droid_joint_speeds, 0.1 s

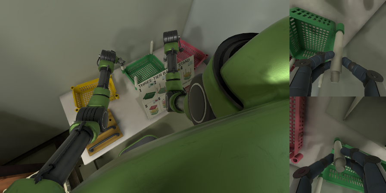R joints 29 16 95 -16 -77 -155, 532 -502 177, -2 3 -100, -57 82 4, 10, tips 0 -14 143, 12 14 145, -12 14 145. L joints -33 39 52 -21 -46 -106, 689 -203 173, 16 -52 -84, 94 34 -3, 13, tips 0 15 144, 12 -15 146, -12 -15 146. Torso joints 643. Base. Camera 82 -31 906, 35 -22 -91, -52 -85 0

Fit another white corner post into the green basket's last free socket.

[-0.02, -0.02, -0.10, -0.02, 0.10, 0.05, 1.00, 0.000, 0.000, 0.000, 0.000, 0.000, 0.000, 0.000, 0.000, 0.000, 0.00, 0.03, -0.16, -0.05, 0.12, 0.07, 1.00, 0.000, -0.030, -0.030, 0.000, 0.021, -0.021, 0.000, 0.031, -0.021, -0.002, 0.000, 0.000, 0.00]
